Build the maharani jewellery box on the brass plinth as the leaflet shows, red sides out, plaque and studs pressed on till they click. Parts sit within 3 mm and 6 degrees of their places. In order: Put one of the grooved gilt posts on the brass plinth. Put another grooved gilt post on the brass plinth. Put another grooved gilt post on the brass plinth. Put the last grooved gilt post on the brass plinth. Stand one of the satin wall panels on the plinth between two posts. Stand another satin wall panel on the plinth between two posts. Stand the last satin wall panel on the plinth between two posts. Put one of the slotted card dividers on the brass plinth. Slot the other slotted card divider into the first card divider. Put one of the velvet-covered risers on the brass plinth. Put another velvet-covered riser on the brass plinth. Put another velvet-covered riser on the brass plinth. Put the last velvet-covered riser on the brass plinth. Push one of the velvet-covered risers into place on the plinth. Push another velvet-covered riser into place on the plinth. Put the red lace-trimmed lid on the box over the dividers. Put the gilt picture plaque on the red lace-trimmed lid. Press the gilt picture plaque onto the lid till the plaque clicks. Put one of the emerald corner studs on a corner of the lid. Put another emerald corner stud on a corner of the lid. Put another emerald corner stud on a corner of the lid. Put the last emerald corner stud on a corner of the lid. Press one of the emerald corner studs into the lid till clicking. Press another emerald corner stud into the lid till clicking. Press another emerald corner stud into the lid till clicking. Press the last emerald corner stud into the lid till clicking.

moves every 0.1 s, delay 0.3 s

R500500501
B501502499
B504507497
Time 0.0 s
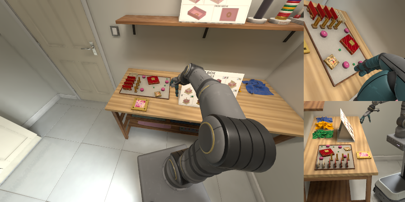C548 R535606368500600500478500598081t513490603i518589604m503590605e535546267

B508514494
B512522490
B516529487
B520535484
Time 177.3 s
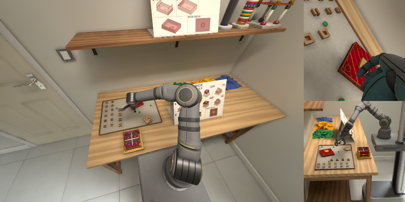C548 R465656374511599494459510591030t513510592i513570594m506536561e537576323

R496519544503493506500m500500497
R498516530502496504500t500497499i500503498m500500502
R499510515501498503500
hold
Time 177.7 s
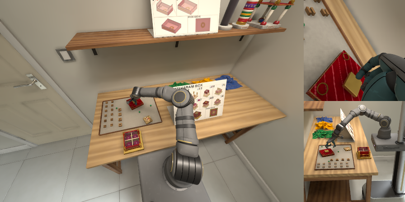C548 R463664396503600498448503585026t513513592i513566593m505536560e536592330

R499500501
hold
hold
hold
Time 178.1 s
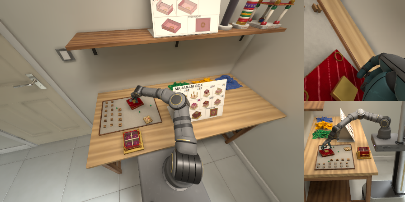C548 R462667401500600499446500584030t513510591i513569591m505536562e535596332

hold
hold
R500499500
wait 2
Re496493498
Re488484496
R500499499e482477493
Re479477492
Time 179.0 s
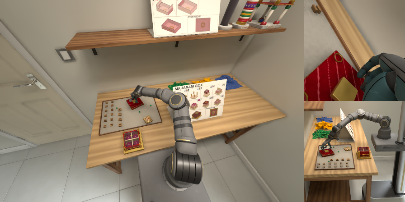C548 R462667401500600499446500584030t513510591i513569591m505536562e534595331

Re479480491
Re479483491
Re479486491
R501499501e480488491
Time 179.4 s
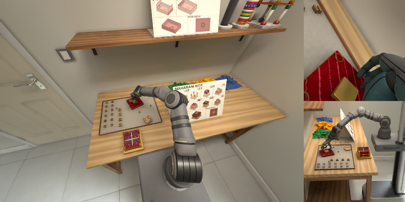C548 R462667401500600500446500584030t513510591i513569591m505536562e527587329

Re481491492
hold
hold
R501499500500500500500
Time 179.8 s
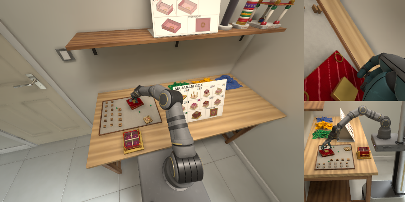C548 R462667401500600500446500584030t513510591i513569591m505536562e522583326

hold
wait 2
R500508500t500505500i500495501
R500515500
R501517500i501495500
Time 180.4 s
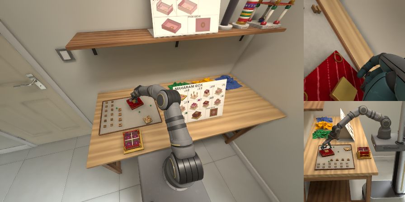C548 R462667401500600500446500584030t513510591i513569591m505536562e519582325

R501512500t501504500i501495500
Ri501495500
Rt500499500i500495500
R500502500t500498500i500499500
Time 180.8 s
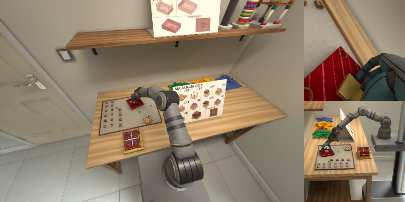C548 R462672401500600500446500584023t513515591i514563591m505536562e518585326

Rt500501499i500498499m500500499
Rt500503499m500500497
Rt500504500i500498500
Rt500503500m500500497
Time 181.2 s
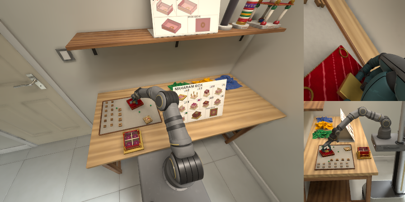C548 R462672402500600500446500584022t513514590i514560591m505536562e517585326

R501500499t500501500m500500497
R501491499
R501481497500502500500i500498500
R501471483500510500500t500499500m500500501
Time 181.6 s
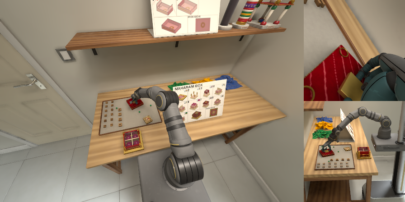C548 R462672402500600500446500584020t513516590i514561591m505536558e517585326

R502468466500520499500i500499500
R504468451500530499500m500500502
R505469444500535500500
R506471442500538500500
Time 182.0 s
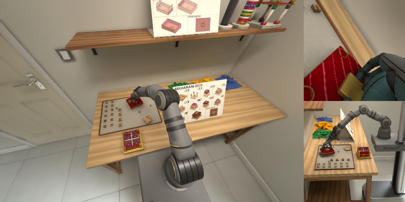C548 R462664396500600500455500589021t513515591i514560591m505536558e513575319

R506473441501539500500t500501500m500500501
R506478440501539500500
R506484440500538499500m500500501
R506490440499538499500e494492462
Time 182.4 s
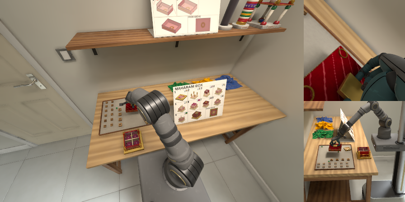C548 R464654375500600500499500600021t513515591i514560592m505536559e499561294

R506495440499538499500
R506498439500538499500
R506499439500538499500
R506499439499538499500
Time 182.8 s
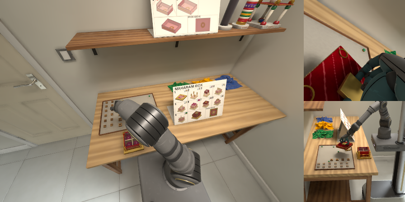C548 R465650353499600500545500589021t513515591i514560592m505536560e497557279

R505500440499538499500
R505500442499537499500
R505501446499534499500m500500501
R504504458499527499500
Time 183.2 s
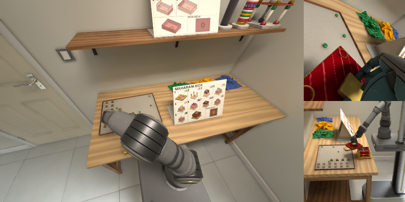C548 R467649331499600500581500558021t513515591i514560592m505536560e496556272

R503508471499518499500
R502507485499510500500
hold
R501500499
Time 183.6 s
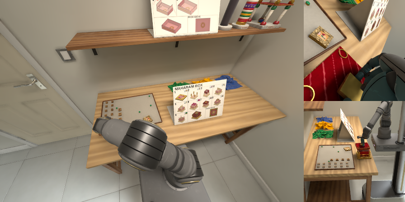C548 R468651315500600500597500526021t513515591i514560592m505536561e495557269

hold
hold
hold
hold
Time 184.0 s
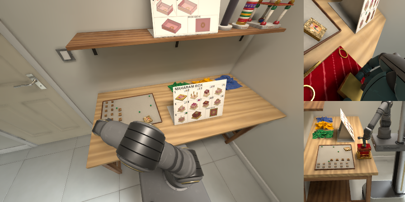C548 R468652313500600500597500523021t513515591i514560592m505536561e495557269

R501500502
hold
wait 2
R501502501501500499500
R501504501501500498500
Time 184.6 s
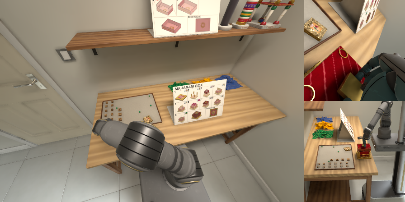C548 R468652313500600500597500523021t513515591i514560592m505536561e495557269

R501505501
R501505500
R501505500
R501505501
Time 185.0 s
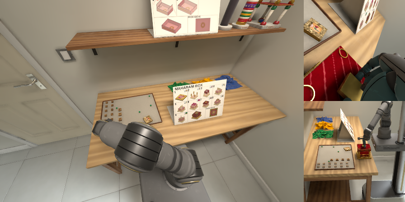C548 R469653313502600501597498523021t513515591i514560592m505536561e493558269

R501506501
R501508501
R501508501
R501508501
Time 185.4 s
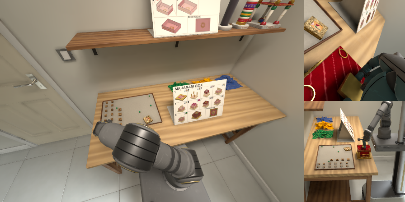C548 R468656313502600501597498523020t513515591i514560592m505536561e492559269

R501505501
hold
hold
hold
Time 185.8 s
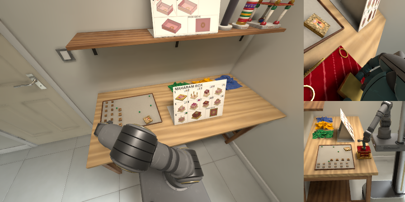C548 R469658313502600501597498523021t513515591i514561592m505536561e491560269

R501501500
hold
Rt500499500i500501500
R501499501t500498500i500502500
Rt500497500i500503500
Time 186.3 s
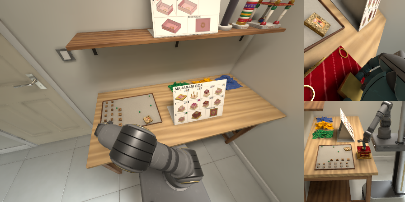C548 R469659313502600501597498523021t513515591i514561592m505536561e490561269

R501497501t498497500i500503500
R501492501t499495501i499507500
R501487501t499497500m500500501
R501483501t500498500
R501482501
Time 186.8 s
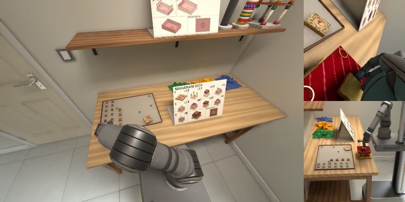C548 R469659313502600501597498523025t513513591i514563592m505536561e490561269

R500487501t501500500m500500501
hold
hold
hold
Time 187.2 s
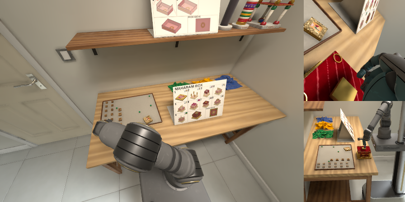C548 R469652313502600501597498523031t512509591i513569592m505536562e494558269

hold
Rt500499503i500502504m500500504
Rt501494509i501509510m499504519
Rt501487512i503515512m498524537
Rt500483509i504514508m498544537
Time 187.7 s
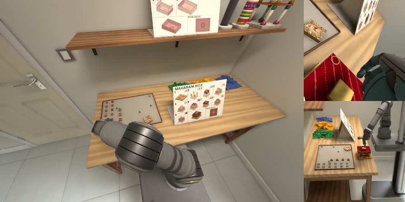C548 R468652313502600501597498523031t513509592i513570593m505536563e494558269

Rt500487504i504510503m499545523
Rt499492500m500533506
Rm500517500
hold
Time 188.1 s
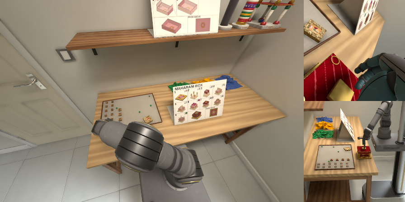C548 R468652313502600501597498523076t514492604i516588604m503573605e494558269

hold
R506497509500498500500t500504501i500497501m500497500
R512495520500495500500i500496500m500495500
R520494535500492500500t500505501i500496500
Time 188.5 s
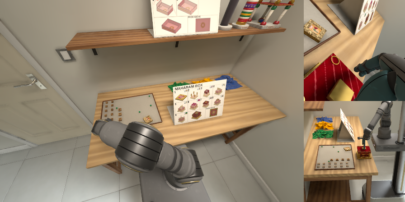C548 R468652313502600501597498523081t513490603i517587605m503590605e494558269

R525496546500491501500i500501500m501500500
R530501553500489501500t500503501m500501500
R531508556500488501500t499501500i501502499m500498500
R531518555500488500500t500501500i501503499m500499500
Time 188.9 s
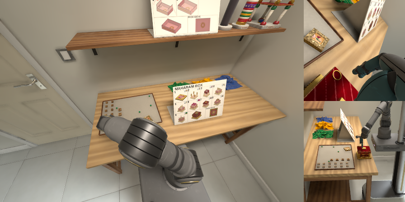C548 R474650324502600501595498531076t513495604i517581607m503585605e496556272

R529527553500489500500
R526533547500490501500
R523535541500492501500
R518531530500494501500t500499500i500500499m500498500
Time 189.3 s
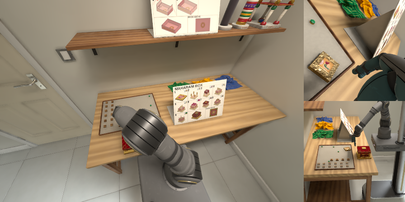C548 R484654341501600500590499543075t513496605i518582606m503585605e496557277

R512523521500495501500t500501500i500503499m500499500
R506513511
hold
R501501501501500500500
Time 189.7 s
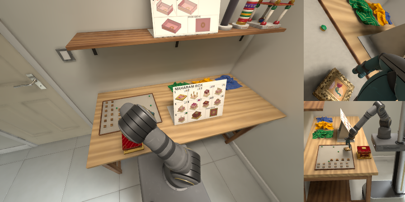C548 R492667356500600499586500552074t513496605i518582607m504584605e490565287

Rt500498500i500500499m500499500
Ri500498500
R501501501t500502500i500502499m500497500
R501507501t500504500i500502499m500495500
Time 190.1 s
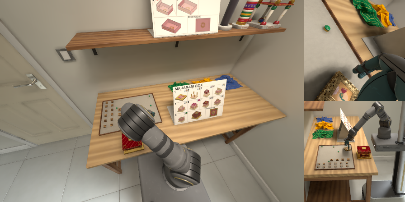C548 R493668357500600500585500553074t513497605i518584606m504584605e489566288

R501513500i500503498m500495500
R501514500t500503500m500495500
R501511500t500504500m500495500
Ri500503498m500495500
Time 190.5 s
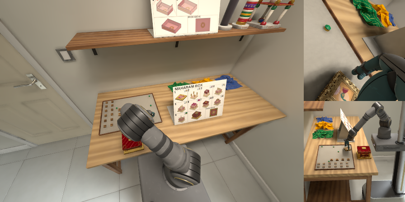C548 R493671357500600500585500553068t513499605i518580607m504579605e488567289

Rt500504500i500508498m500495500
Rt500503500m500495500
R500499501t500504500m500495500
R500494502t499500500i500502499m500499500
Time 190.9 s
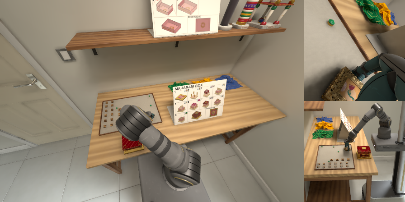C548 R493674357500600500585500553061t513503605i517580607m504574605e487569290

R499487503t500505500i500497501m500499500
R498479499500501500500t500511500i500493502m500497500
R495472492500502500500t500514499i500492502m500496499
R490463481500504500500t500511500m500494499
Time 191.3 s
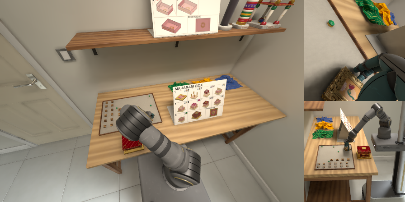C548 R493672357500600500585500553063t513504605i518586605m504572605e487568289

R485456471500506500500t500510500i500495501m500491499
R479457460499509500500t499509499i500496500m500489498
R474465451499511500500
R471478444499512500500t499511499
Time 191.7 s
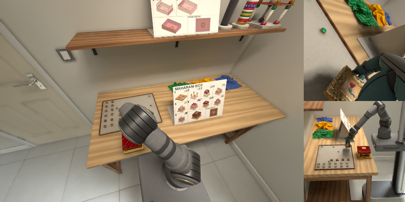C548 R489659351500600501587500549055t514509605i517578607m503574605e493560283

R469488441500513500500
R469496441499513500500
R470500445499512500500
R477504456499509500500
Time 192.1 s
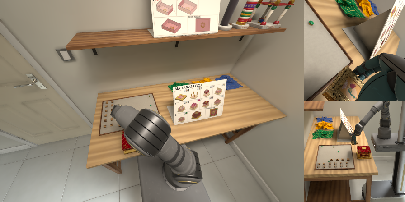C548 R480650335500600500593500538054t513508605i517575607m503573605e498556276

R484506469499506500500
R492505484499504500500
hold
hold
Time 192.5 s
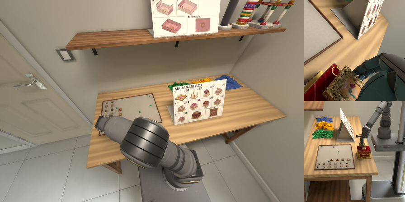C548 R470650316500600500597500525054t513508605i517575607m503573605e497556271

hold
R500501501502498502500t499512499m501489499
R499503500503496504500
R499503500503496504500
R500503500
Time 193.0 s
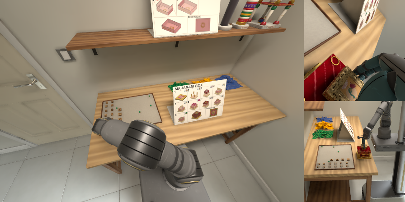C548 R468651314500600500597500522054t513508605i517575607m503573605e495557270

R501504501
R501505501
R501506501
R501506500
